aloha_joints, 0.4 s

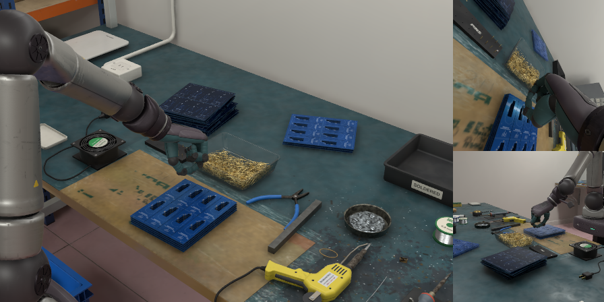R joints -28 20 -8 110 -58 36 66, 535 76 52, 0 -34 -94, 99 -11 4, 0, tips 17 40 107, 19 51 108, 7 45 63, -10 42 56, -22 42 51. Torso joints 474. Base. Camera -263 -746 821, 63 57 -53, 67 -74 -1
[-0.496, 0.342, -0.136, 1.913, -1.012, 0.626, 1.148, 0.00, 0.017, 0.040, 0.107, 0.019, 0.051, 0.108, 0.007, 0.045, 0.063, -0.010, 0.042, 0.056, -0.022, 0.042, 0.051, 0.474, 0.000, 0.000, 0.000]

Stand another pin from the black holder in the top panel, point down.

[-0.501, 0.349, -0.151, 1.940, -1.043, 0.602, 1.185, 0.00, 0.021, 0.062, 0.090, 0.024, 0.031, 0.091, 0.007, 0.044, 0.063, -0.011, 0.042, 0.057, -0.021, 0.041, 0.052, 0.474, 0.000, 0.000, 0.000]
